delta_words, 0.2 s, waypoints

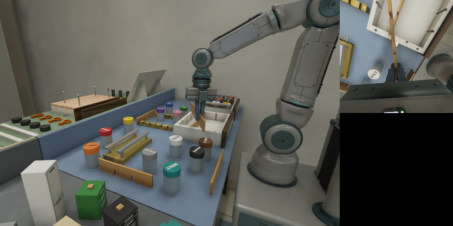R 120 225 666, 0 100 0, 100 0 6, 5. Base. Camera 363, 0 30 95, 100 -2 0

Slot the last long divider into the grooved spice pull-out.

R right 25 up 1 away 46 cw 10 close 5 B500500500
